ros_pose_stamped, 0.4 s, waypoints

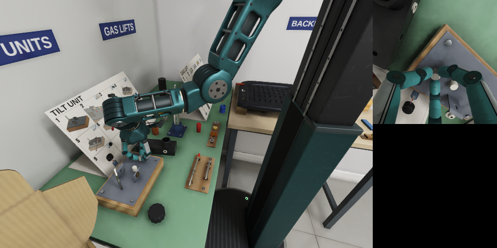R 446 95 73, 1 -1 -100, -5 100 -1, 12, tips 0 -13 151, 13 7 152, -14 8 152. Base. Camera 197 517 529, 14 -81 -57, -99 -16 -1
pose: {position: {x: 0.4456, y: 0.0954, z: 0.0734}, orientation: {x: -0.026, y: 1.000, z: -0.006, w: 0.004}}
gripper: {position: 0.0124}
thumb: {thumb_x: 0.0000, thumb_y: -0.0132, thumb_z: 0.1512}
index: {index_x: 0.0127, index_y: 0.0074, index_z: 0.1518}
middle: {middle_x: -0.0136, middle_y: 0.0078, middle_z: 0.1518}
base: {forward: 0.0000, left: 0.0000, turn_left: 0.000}

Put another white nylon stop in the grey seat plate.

pose: {position: {x: 0.4456, y: 0.0954, z: 0.0671}, orientation: {x: -0.026, y: 1.000, z: -0.006, w: 0.004}}
gripper: {position: 0.0000}
thumb: {thumb_x: 0.0000, thumb_y: -0.0073, thumb_z: 0.1485}
index: {index_x: 0.0032, index_y: 0.0019, index_z: 0.1467}
middle: {middle_x: -0.0039, middle_y: 0.0023, middle_z: 0.1467}
base: {forward: 0.0001, left: 0.0000, turn_left: 0.000}
